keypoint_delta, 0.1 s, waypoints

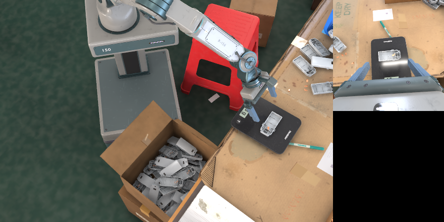R 292 1238 646, 42 85 -32, -60 0 -80, 110. Camera 2102, -4 89 46, 100 5 0

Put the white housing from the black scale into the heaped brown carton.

R505515495
